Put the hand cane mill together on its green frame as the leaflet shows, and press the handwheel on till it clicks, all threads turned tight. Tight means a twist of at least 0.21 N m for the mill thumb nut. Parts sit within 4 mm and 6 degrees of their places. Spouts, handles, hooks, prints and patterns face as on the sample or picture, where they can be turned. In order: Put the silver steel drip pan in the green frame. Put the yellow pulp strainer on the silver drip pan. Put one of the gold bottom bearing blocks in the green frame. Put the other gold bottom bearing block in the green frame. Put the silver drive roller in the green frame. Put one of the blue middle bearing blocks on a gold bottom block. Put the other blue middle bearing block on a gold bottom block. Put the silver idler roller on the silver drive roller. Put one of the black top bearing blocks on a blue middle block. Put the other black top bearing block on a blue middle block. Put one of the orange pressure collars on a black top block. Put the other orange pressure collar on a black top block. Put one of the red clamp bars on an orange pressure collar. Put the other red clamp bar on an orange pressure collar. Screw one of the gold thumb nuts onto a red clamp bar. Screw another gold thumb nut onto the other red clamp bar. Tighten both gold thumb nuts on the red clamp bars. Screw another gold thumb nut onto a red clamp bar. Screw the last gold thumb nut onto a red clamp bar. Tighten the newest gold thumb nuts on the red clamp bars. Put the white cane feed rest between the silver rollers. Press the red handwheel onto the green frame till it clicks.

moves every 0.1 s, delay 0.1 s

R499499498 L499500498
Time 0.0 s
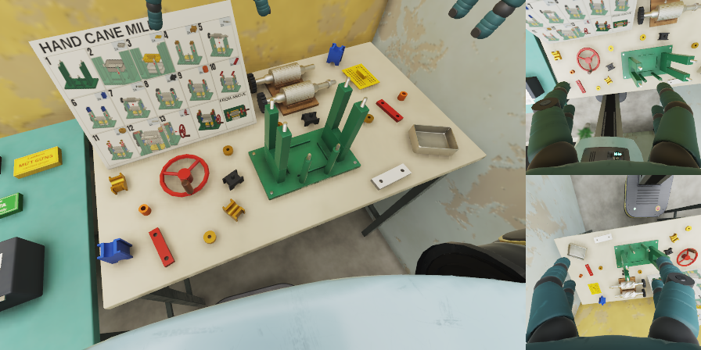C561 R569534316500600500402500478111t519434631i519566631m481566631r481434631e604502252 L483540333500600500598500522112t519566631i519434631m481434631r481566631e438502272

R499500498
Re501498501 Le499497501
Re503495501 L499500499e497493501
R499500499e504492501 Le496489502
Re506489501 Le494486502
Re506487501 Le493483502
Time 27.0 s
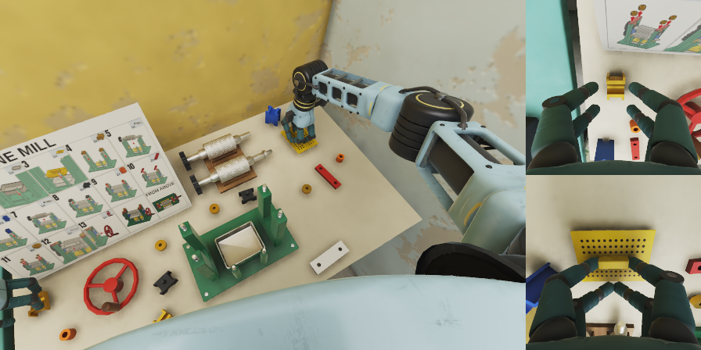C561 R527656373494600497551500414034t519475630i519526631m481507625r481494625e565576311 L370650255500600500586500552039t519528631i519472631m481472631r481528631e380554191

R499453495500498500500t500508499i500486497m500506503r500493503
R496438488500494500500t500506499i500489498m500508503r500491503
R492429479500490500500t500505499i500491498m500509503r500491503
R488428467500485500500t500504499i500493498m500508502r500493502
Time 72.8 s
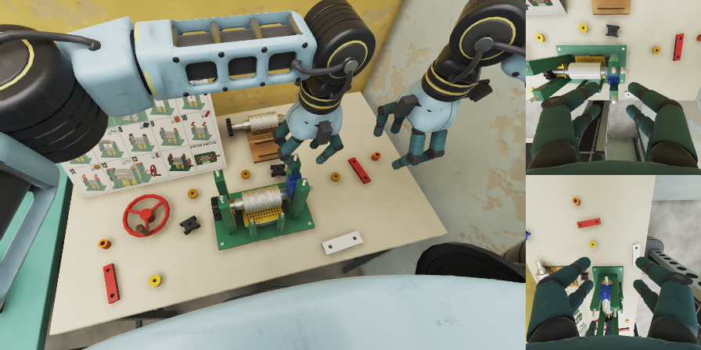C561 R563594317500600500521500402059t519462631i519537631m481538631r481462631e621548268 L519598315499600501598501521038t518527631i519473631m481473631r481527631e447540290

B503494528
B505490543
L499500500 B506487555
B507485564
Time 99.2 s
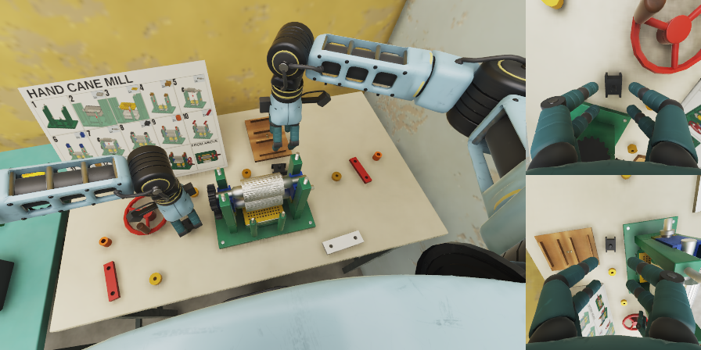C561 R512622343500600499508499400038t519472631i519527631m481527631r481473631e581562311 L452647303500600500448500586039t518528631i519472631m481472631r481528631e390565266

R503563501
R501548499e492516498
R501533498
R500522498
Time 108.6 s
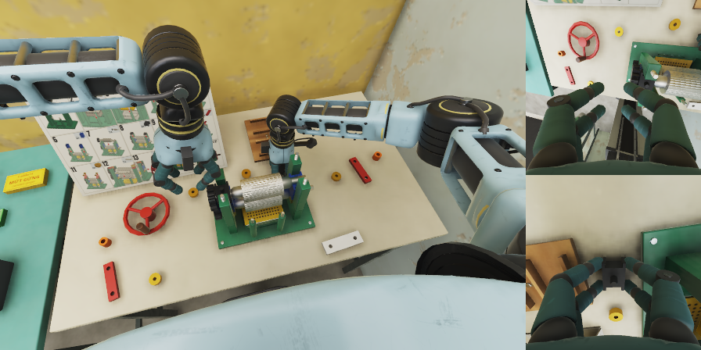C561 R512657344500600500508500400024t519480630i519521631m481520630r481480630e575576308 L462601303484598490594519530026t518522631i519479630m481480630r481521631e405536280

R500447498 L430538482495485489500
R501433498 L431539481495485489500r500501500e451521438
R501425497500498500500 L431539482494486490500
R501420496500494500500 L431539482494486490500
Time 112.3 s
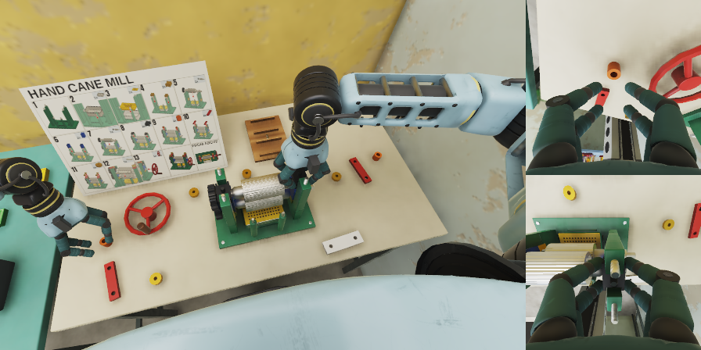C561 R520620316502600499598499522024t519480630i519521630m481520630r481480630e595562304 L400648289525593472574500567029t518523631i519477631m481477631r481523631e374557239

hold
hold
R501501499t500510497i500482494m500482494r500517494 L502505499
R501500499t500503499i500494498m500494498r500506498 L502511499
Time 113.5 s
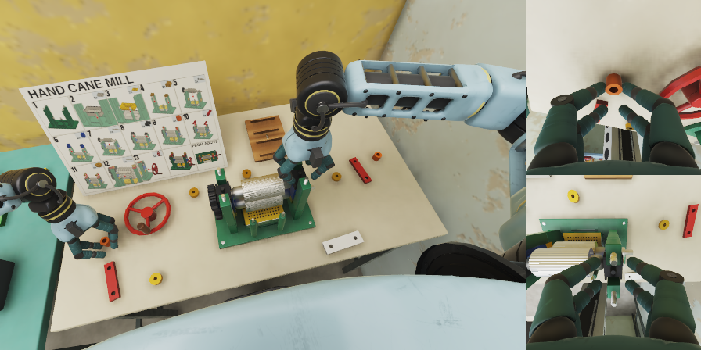C561 R520612316501600499598499522034t519475630i519526631m481525631r481475631e595559304 L401657288525593472574500567016t518517630i519485630m481488629r481512629e376561243

R531478517498520505500t500510498i500484495m500485495r500516495 Lt500488495i500519492m500510495r500490495
R545501526497530507500t500498501i500503501m500504501r500496501 L501499499t500489497i500516494m500507497r500492497
R556521533496538508500t500497502m500505502 L501493499t500492498i500513496m500504499r500496499
R562532536495542509500 L502484499t500494498i500510497m500500501r500499500
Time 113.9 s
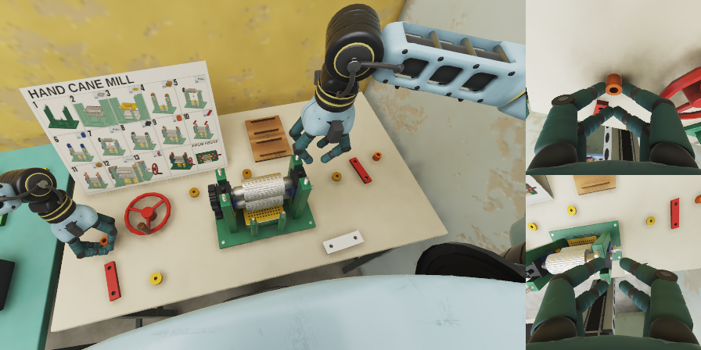C561 R528602321496600498600504503016t519482629i519515629m481515628r481485629e603555298 L401657288525593472574500567015t518516630i519485630m481494627r481506627e376561243

R565537537494543508500 L504468500t500496499i500507498m500498501r500502501
R566539537493544508500i500502501r500498501 L510454502500501500500t500497499i500505498m500497501r500504501
R567540538491544508500 L526445505501505500500t500498500i500504499m500496502r500505502
R567540538490544508500 L543443508500508501500t500498500i500503499m500495502r500505502
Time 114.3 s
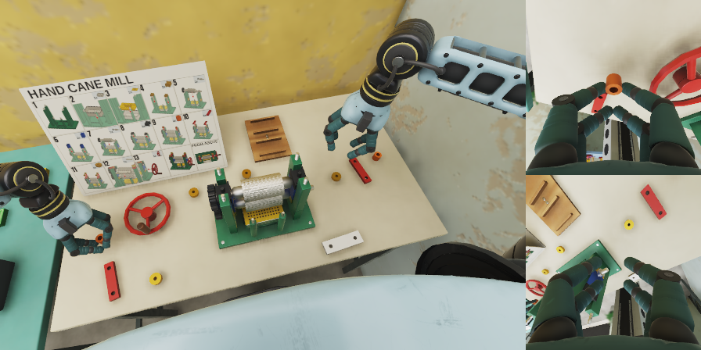C561 R548613333484599495589512456029t519477632i519522631m481523631r481477631e614555284 L402648289525593472574500567016t518517630i519484631m481492628r481508628e374558239

R567541539489543507500 L558445511500511501500t500499500e504485520
R566541538488543507500 L566449512500513501500i500502500m500497501r500503501e509485533
R562544536487540506500 L570451513500514500500i500501500m500497501
R555547532488536505500e485516521 L571453513500514500500r500502501
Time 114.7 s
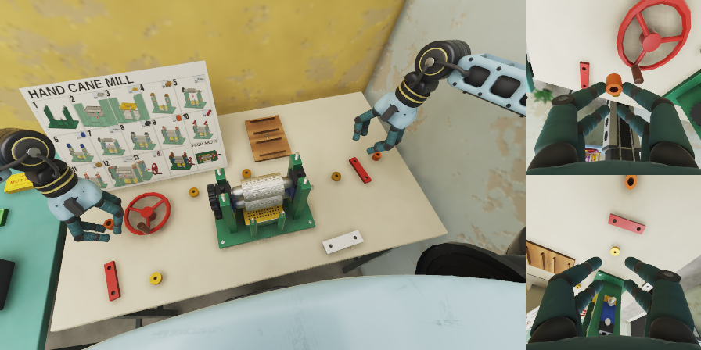C561 R569626345472596493556510418029t519477632i519523631m481523631r481477631e615556281 L418630292521593471581500559018t518518631i519484631m481487630r481512630e375553243

R540547523491526504500 L572453513499514499500
R526544515494517502500 L572454513499513499500t500499500
R513535507497509500500 L572454512499513499500r500501500
R504525502 L572454512500514499500m500499500
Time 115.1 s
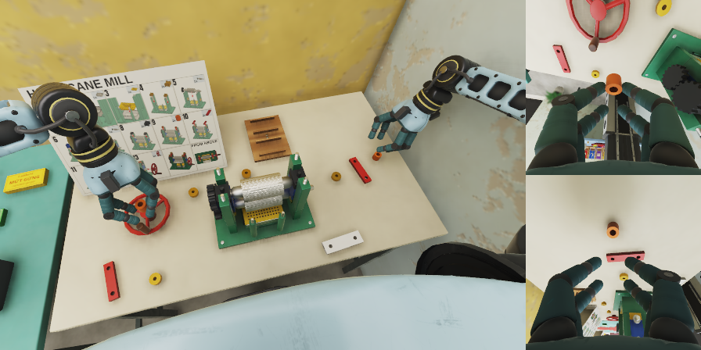C561 R584641354463593492525501403029t519477632i519523631m481523631r481477631e610562287 L441615296516593468589501545018t518518631i519483631m481485631r481514631e381548258

R500514500 L572454512499514499500e549480551
L570458512499513499500
L563471510499512499500
L553488508499510499500
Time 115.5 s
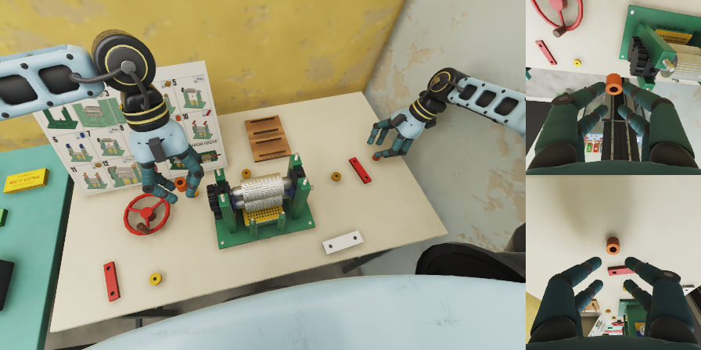C561 R586648355464593492521500402029t519477632i519523631m481523631r481477631e608565289 L465600300510593465595501531018t518518631i519483631m481485631r481515631e397542275

L536505505500507499500
L520515502
L507516500
L501511499
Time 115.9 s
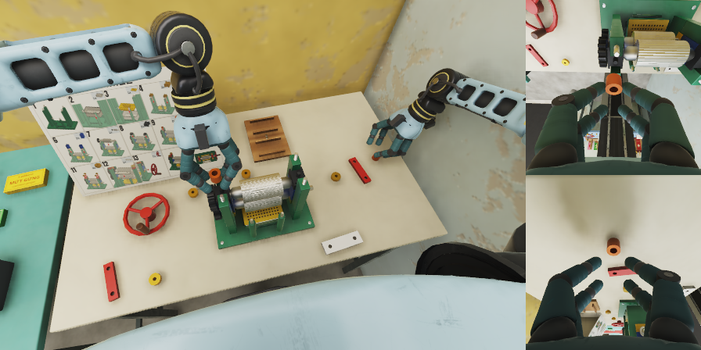C561 R585649355464593492521500402029t519477632i519523631m481523631r481477631e608565289 L478599303507593463598501522018t518518631i519483631m481485631r481515631e409542283

hold
L499503499
hold
hold
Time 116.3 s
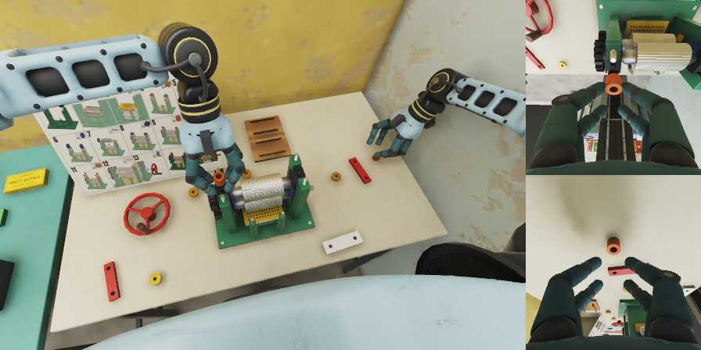C561 R586648355464593492521500402029t519477632i519523631m481523631r481477631e608565289 L479602303507593464598501521018t518518631i519483631m481485631r481515631e409543284

hold
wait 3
R498498499 L499500498
hold
hold
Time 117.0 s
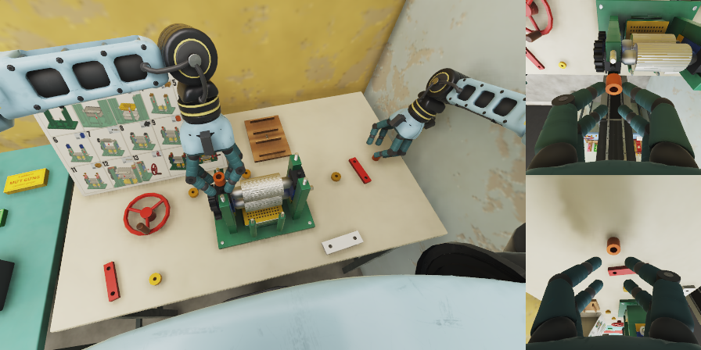C561 R585648355464593492521500402029t519477632i519523631m481523631r481477631e608565289 L479602303508593464598500522018t518518631i519483631m481485631r481515631e409544283

hold
L499499498
R499499498
hold
L499503498500500499500
L499509497
L499516497501500499500
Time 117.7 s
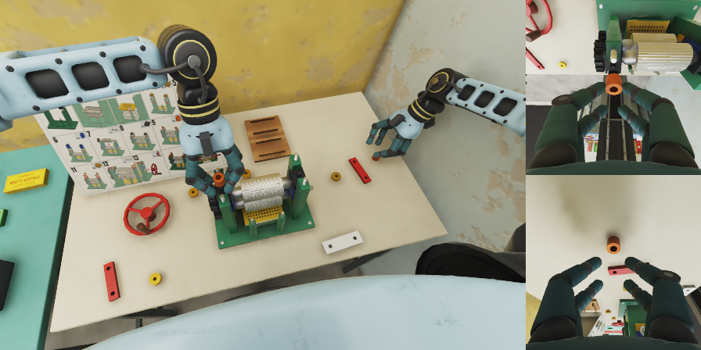C561 R585648355464593492521500402029t519477632i519523631m481523631r481477631e608565289 L479603303508593464598500522018t518518631i519483631m481485631r481515631e409544283

L499520497i500501499
L499520498
L499517498
L499514498i500501500
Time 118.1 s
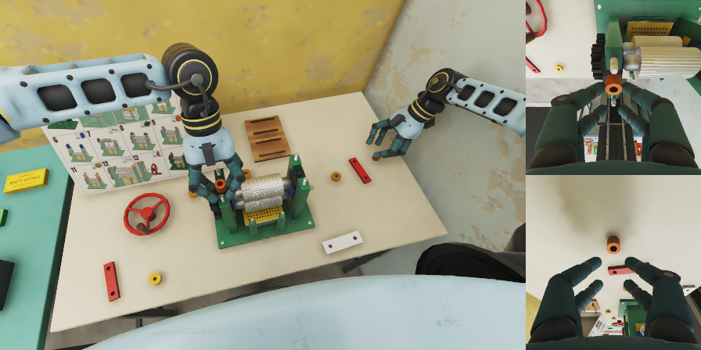C561 R585648355464593492521500402029t519477632i519523631m481523631r481477631e608565289 L479609302509593464598499521018t518518631i519483631m481485631r481515631e409546283

L499511499
L499508499
hold
hold
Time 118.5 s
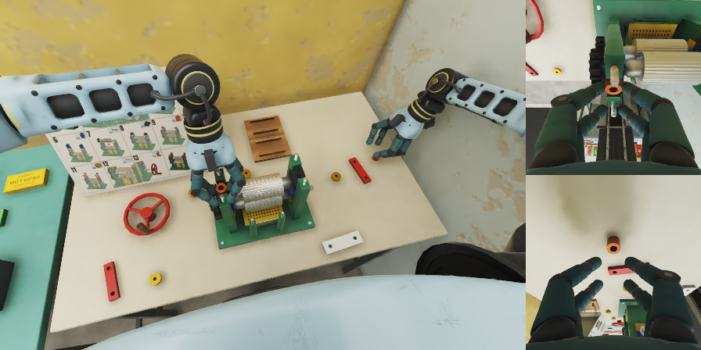C561 R585648355464593492521500402029t519477632i519523631m481523631r481477631e608565289 L479613302508593464598499521019t518517631i519483631m481485631r481515631e409548283

hold
L500500498
hold
R499500499
R499504499 Lt500500499i500501500
R500510499 L499499499t500501500i500499500m500499500r500501500
R500516498500501501500 L499498499t500504500i500496500m500496500r500504500
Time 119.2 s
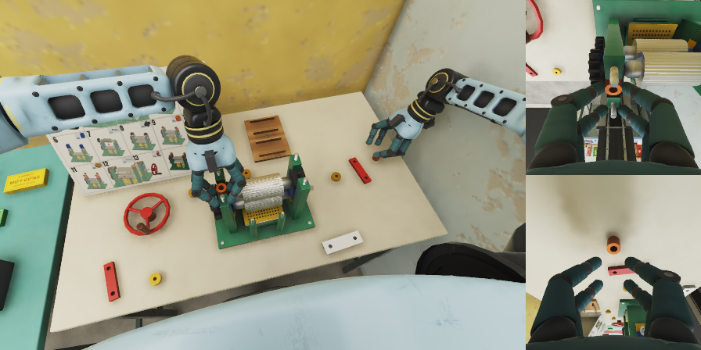C561 R585649355464593492521500402029t519477632i519523631m481523631r481477631e608565289 L479613302508593465598499522019t518517631i519483631m481485631r481515631e409549284

R500519498t500506500i500494500m500495500r500505500 L499497499t500505500i500495500m500495500r500505500
R500517498 L499492499m500495500r500505500
R500513499t500502500i500498500m500498500r500503500 L499485498i500498500r500504500
R499507499t500508497i500488496m500488496r500512496 L499472498
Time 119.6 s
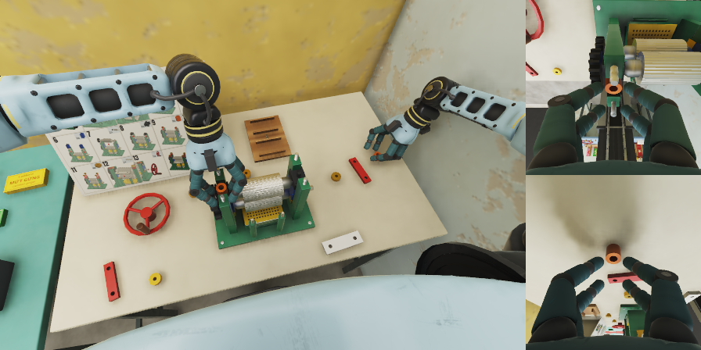C561 R585654355463592492521500402024t519480632i519521631m481521631r481479631e606568291 L479612302508593464598499522026t518522631i519479631m481481631r481518631e409548283

Rt500501500i500499500m500498500r500502500 L499463498t500499500e499481498
L499464499m500499500
L500471499
L500482499
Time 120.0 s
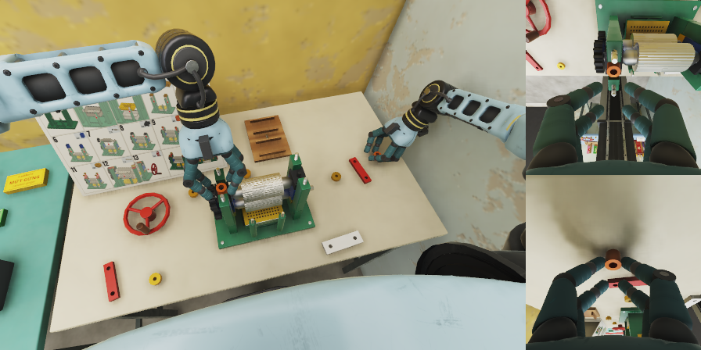C561 R585656355463593492521500402019t519482631i519518631m481515630r481485630e605569291 L479602302509593465598499522028t518522631i519478631m481479631r481521631e408543283

R499498499i500499500
R499493498t499501499
R499484498
R496468496501497499500
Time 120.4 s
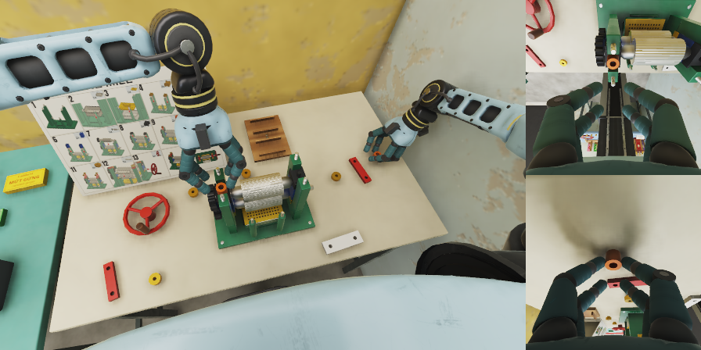C561 R585656355463593492521500402019t519482631i519518631m481517631r481483631e605568291 L479597302509593464598499522027t518522631i519478631m481478631r481521631e408541283

R491454493501494499500
R478444485502485497500i500498499
R464441475503476496500
R451443467504467495500
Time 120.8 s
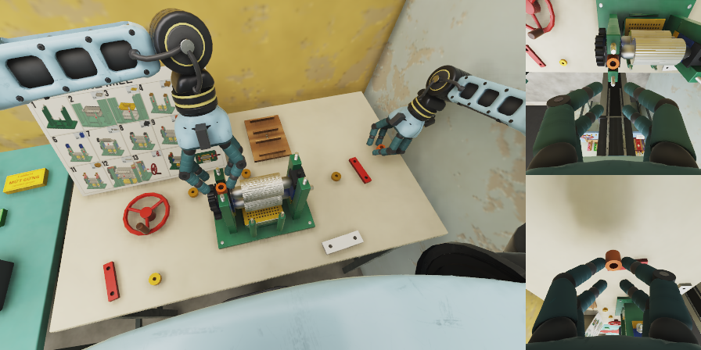C561 R583643353465593491527501404019t518483631i519518631m481517631r481483631e610562287 L479597302508593464598499522027t518522631i519478631m481478631r481521631e408541283

R444448462504462494500t501500500
R441451460503459495500
R440452459501458496500
R439452459499458497500t500501500e488493519
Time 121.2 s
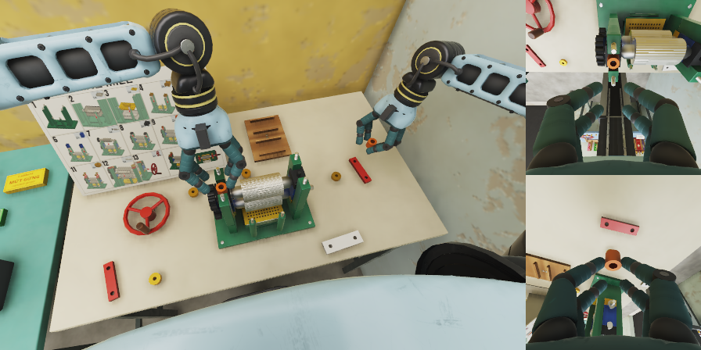C561 R566626342476596484562502421019t519482631i519517631m481517631r481483631e613557284 L479597302508593464598499522027t518522631i519478631m481478631r481521631e408541283

R439452459498457498500
R439453458497457498500
R439453458495457499500
R439454459494458500500
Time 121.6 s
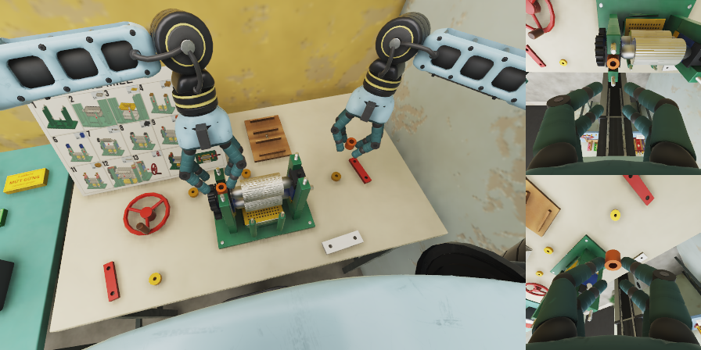C561 R549612331487596477588500453019t519482631i519517631m481517631r481483631e609555291 L479597302508593464598499522027t518522631i519478631m481478631r481521631e408541283

R441458460492459501500
R448472463492464501500
R456489469493470502500
R470505479495480502500
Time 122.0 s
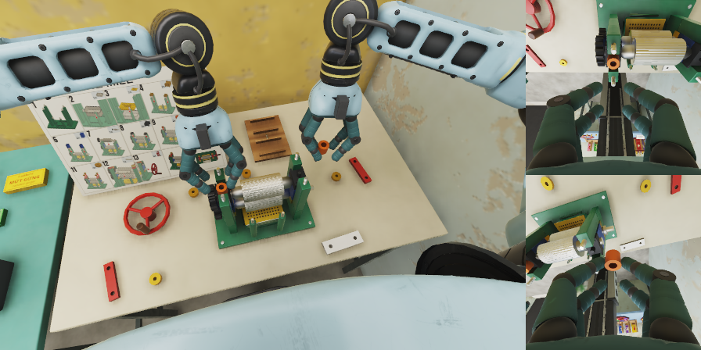C561 R528597317503594467600498503019t519482631i519517631m481517631r481483631e596554303 L479597302508593464598499521027t518522631i519478631m481478631r481521631e409541283

R483515488496489501500t500502500
R493515494
R498510497
R500505498500500501500
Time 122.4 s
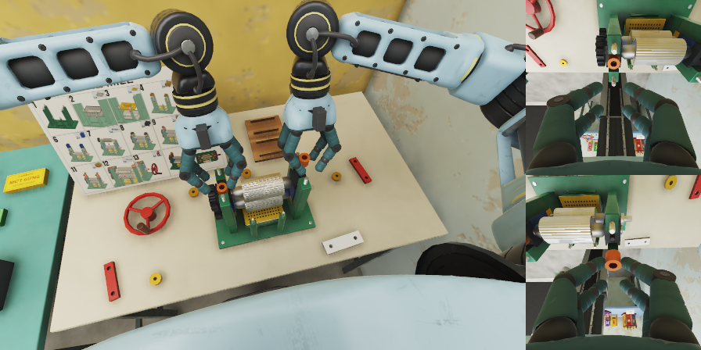C561 R521600312508593463598500521018t519483631i519517631m481517631r481483631e589556308 L479597302509593464598499522027t518522631i519478631m481478631r481521631e409541283

Rt500501499i500498500
R500501499
hold
R499500499
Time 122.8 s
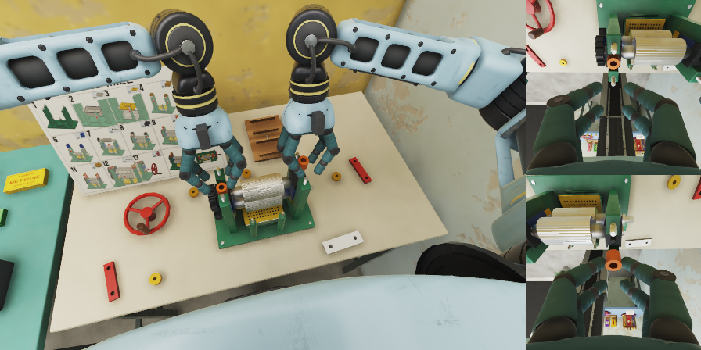C561 R521601312507593463598500521018t519483631i519518631m481517631r481483631e589557308 L479597302509593464598499522027t518522631i519478631m481478631r481521631e409541283

hold
hold
hold
R500506499500499498500
R500513499501499496500
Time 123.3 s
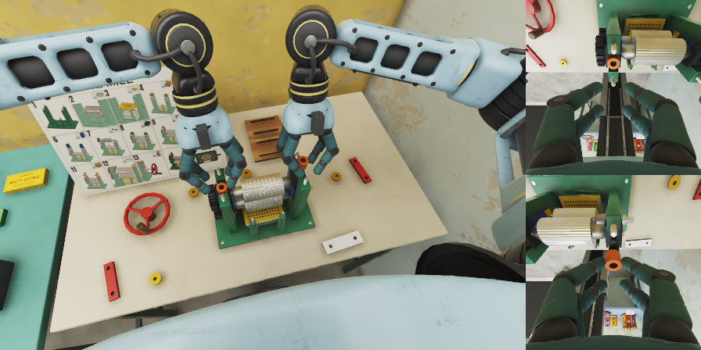C561 R520602312507593463598500521018t519483631i519518631m481517631r481483631e589557308 L479597302509593464598499522027t518522631i519478631m481478631r481521631e409541283

R499519500
R499521499
R499519499500500499500
R500516499
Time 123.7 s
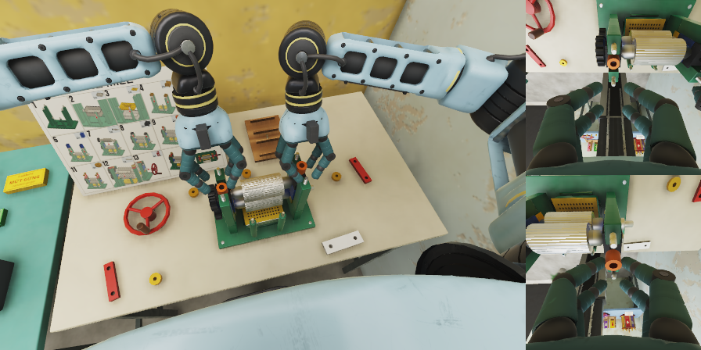C561 R521607312511593464598497521018t519483631i519518631m481517631r481483631e587559308 L479597302509593464598499522027t518522631i519478631m481478631r481521631e409541283

R500513499t499500500i500497499
R500511499
hold
Rt500501500i500498499
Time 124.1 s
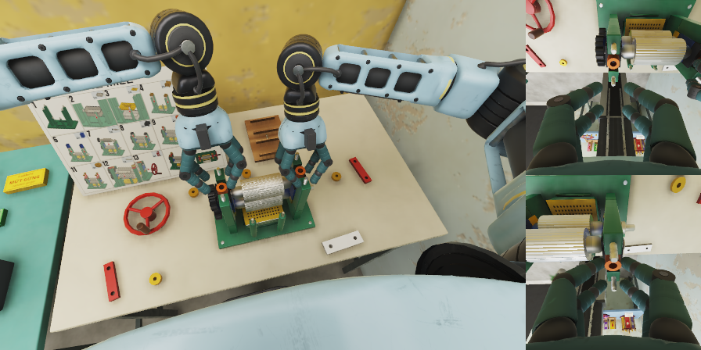C561 R521612312511592463598497521018t518482631i519517631m481517631r481483631e587561308 L479597302509593464598499522027t518522631i519478631m481478631r481521631e409541283

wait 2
Rt501501500
hold
R500500499t501502500
Ri500499500
hold
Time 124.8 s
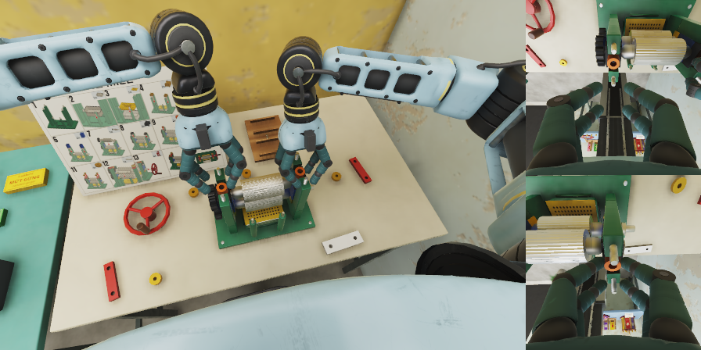C561 R521613312511592464598497521018t519482631i519517631m481517631r481483631e587561308 L479597302509593464598499522027t518522631i519478631m481478631r481521631e409541283

R500500498
hold
hold
R500500499
